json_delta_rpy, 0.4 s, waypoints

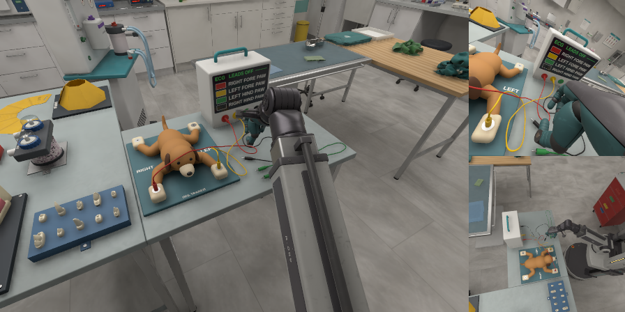R 617 110 988, 3 19 -98, 100 8 4, 7, tips 18 29 104, 18 67 105, 6 36 86, -8 31 78, -18 32 70. Base. Camera 37 169 1438, 74 -2 -67, -3 -100 0

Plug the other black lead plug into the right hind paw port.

{"arm": {"position": {"x": 26.6, "y": -47.0, "z": -71.3}, "rotation": {"roll": 14.0, "pitch": 4.2, "yaw": -4.4}, "thumb": {"thumb_x": 0.0, "thumb_y": -0.1, "thumb_z": 0.0}, "index": {"index_x": -0.1, "index_y": 0.0, "index_z": -0.3}, "middle": {"middle_x": -0.1, "middle_y": -0.2, "middle_z": 0.2}, "ring": {"ring_x": 0.0, "ring_y": 0.0, "ring_z": -1.0}, "little": {"little_x": 0.2, "little_y": -0.2, "little_z": 0.6}}}
